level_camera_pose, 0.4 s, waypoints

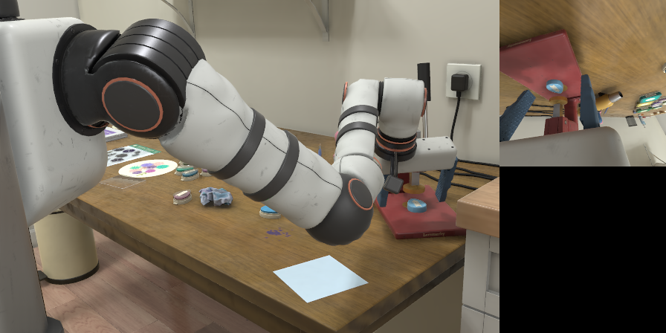R 221 354 894, -2 92 39, -100 0 -6, 96. Camera 409, -2 30 95, 100 7 0
R555588473498592539400500494096

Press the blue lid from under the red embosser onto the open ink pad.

R554594481500592539400500500096
